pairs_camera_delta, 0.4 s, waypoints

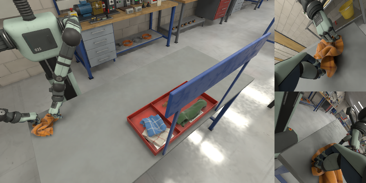R -632 194 875, 0 70 71, 80 -43 42, 0, tips 11 34 105, 18 43 106, 2 41 106, -11 38 102. L -500 155 881, 0 69 72, 30 -69 66, 0, tips 11 -37 104, 18 -39 104, 3 -37 105, -11 -38 102. Base. Camera 770, -1 -69 -72

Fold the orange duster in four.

R: position x=+2 y=-9 z=-13 rotation rx=+0.1 ry=+0.8 rz=+0.9 thumb thumb_x=+5 thumb_y=+29 thumb_z=-15 index index_x=-2 index_y=-18 index_z=-9 middle middle_x=+3 middle_y=-8 middle_z=-5 ring ring_x=+0 ring_y=+0 ring_z=+0 | L: position x=+12 y=-15 z=-3 rotation rx=-0.3 ry=+2.2 rz=+1.7 thumb thumb_x=+6 thumb_y=-26 thumb_z=-14 index index_x=-3 index_y=+15 index_z=-9 middle middle_x=+2 middle_y=+7 middle_z=-4 ring ring_x=+0 ring_y=-1 ring_z=+0 | base forward=+0 left=+0 turn_left=+0.0
